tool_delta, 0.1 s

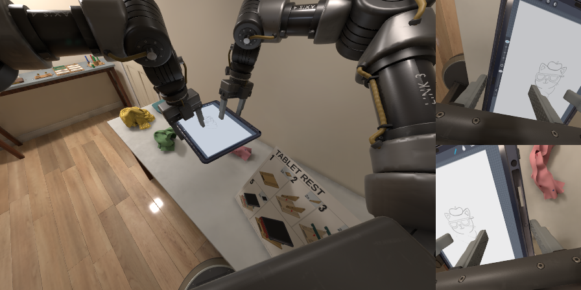R 48 310 473, -17 98 -12, 81 21 55, 74. L -89 310 381, 17 98 11, 80 -20 56, 74. Base. Camera 633, 0 71 70, 100 0 0

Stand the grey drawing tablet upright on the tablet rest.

R499492498504500499496 L497510498496500500496 B496500472
